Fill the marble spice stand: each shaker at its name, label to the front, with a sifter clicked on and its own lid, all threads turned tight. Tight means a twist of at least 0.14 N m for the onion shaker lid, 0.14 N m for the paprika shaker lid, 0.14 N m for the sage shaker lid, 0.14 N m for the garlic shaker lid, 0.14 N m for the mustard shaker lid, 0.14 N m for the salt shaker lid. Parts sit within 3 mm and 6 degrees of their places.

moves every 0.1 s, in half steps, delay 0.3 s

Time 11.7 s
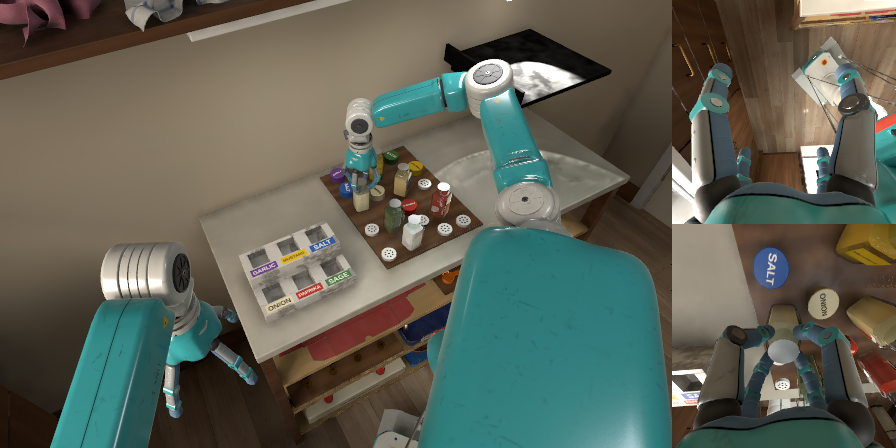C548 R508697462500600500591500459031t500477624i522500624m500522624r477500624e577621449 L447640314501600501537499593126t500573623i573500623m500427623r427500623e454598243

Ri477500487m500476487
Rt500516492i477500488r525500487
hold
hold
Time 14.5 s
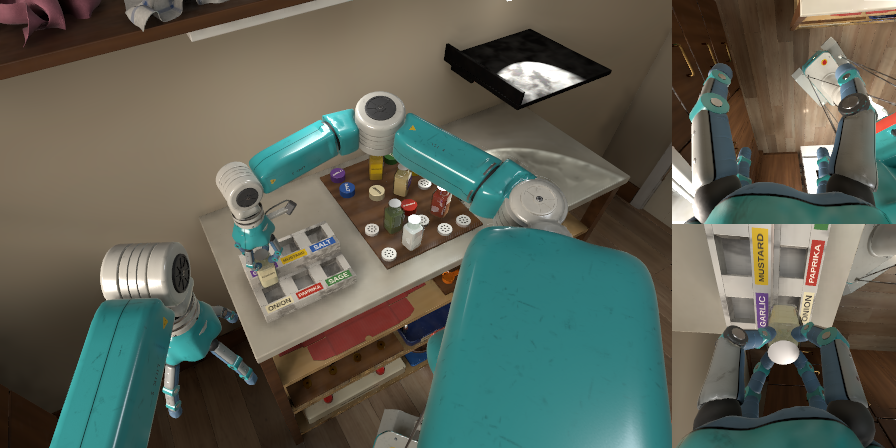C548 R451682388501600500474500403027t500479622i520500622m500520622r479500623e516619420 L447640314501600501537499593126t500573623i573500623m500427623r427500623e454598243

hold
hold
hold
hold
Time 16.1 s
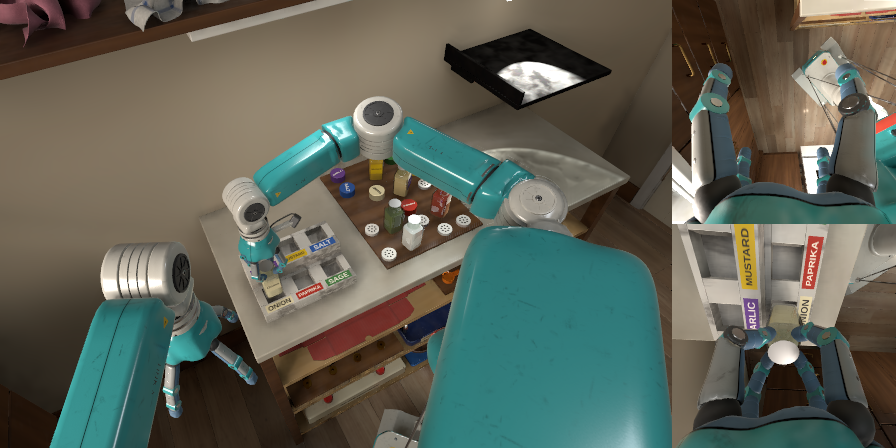C548 R453689386500600500475500403027t500479622i520500622m500520622r479500623e516622420 L447640314501600501537499593126t500573623i573500623m500427623r427500623e454598243

R500508500
R500508498
R502508498
R502508498
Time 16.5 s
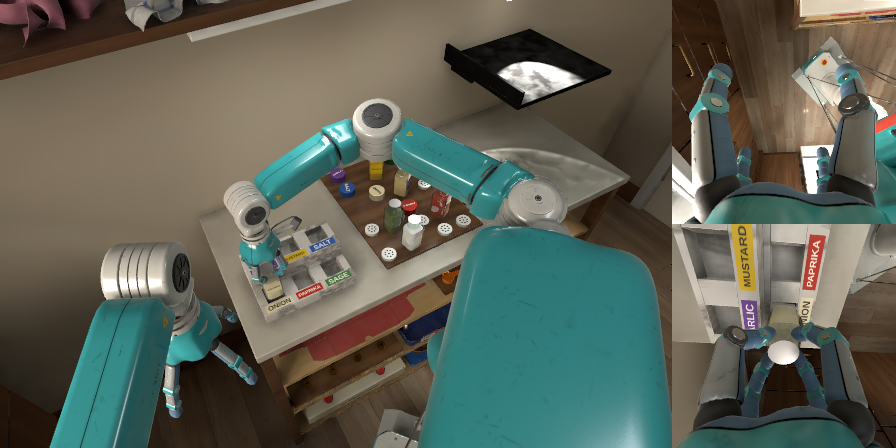C548 R453691386500600500475500403027t500479622i520500622m500520622r479500623e516623420 L447640314501600501537499593126t500573623i573500623m500427623r427500623e454598243

R502506500
R502506500
R502506498
R502508498
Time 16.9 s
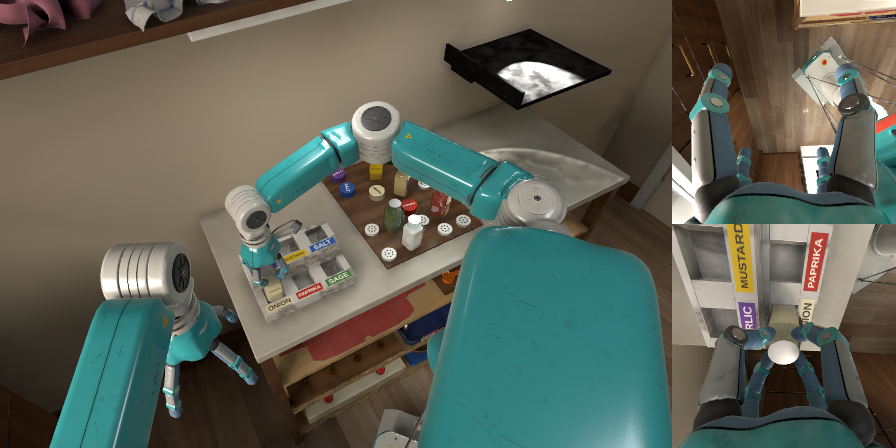C548 R453694386500600500475500403027t500479622i520500622m500520622r479500623e516624420 L447640314501600501537499593126t500573623i573500623m500427623r427500623e454598243

R502508498t500522487m499468478
R502504500m499468478
Rm499468479
Rm499468479
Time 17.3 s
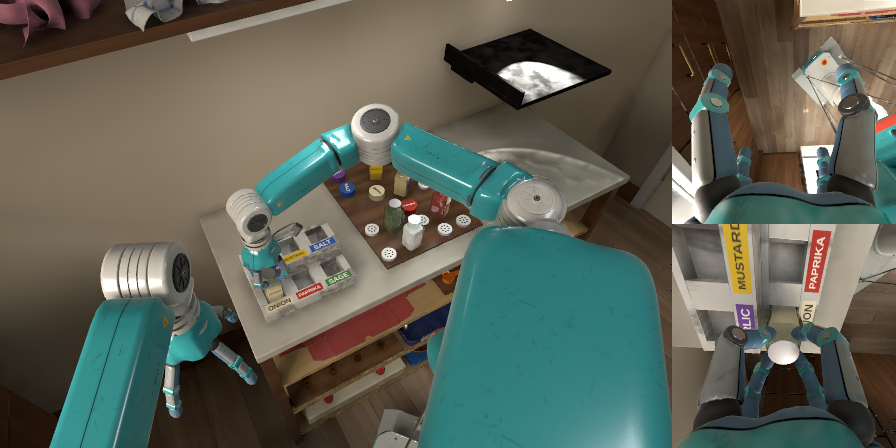C548 R453696386500600500475500403027t500479622i520500622m500520622r479500623e516625420 L447640314501600501537499593126t500573623i573500623m500427623r427500623e454598243

Rm499468479
Rm499468479
R500500498t500512494i483500492m499482491r518500491
Rt500501500i499500500m500499500r501500500
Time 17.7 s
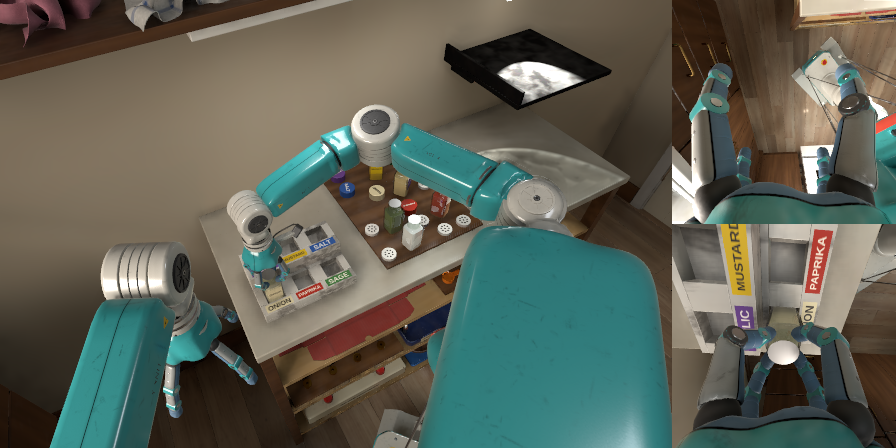C548 R453697386500600500475500403027t500479622i520500622m500520622r479500623e516626420 L447640314501600501537499593126t500573623i573500623m500427623r427500623e454598243

Rt500499500i501500500m500501500r499500500
Rt500498500i502500500m500503500r498500500
Rt500498500i502500500r498500500
R502500498
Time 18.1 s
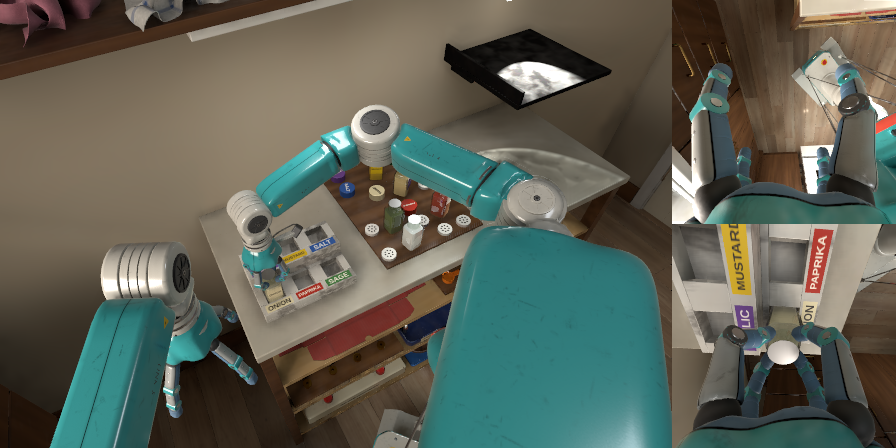C548 R453697386500600500475500403030t500478623i521500623m500521623r478500623e515626420 L447640314501600501537499593126t500573623i573500623m500427623r427500623e454598243

Rt500499500m500501500r498500500
hold
R502490500t500496500i505500500m500505500r494500500
R502472498t500495500
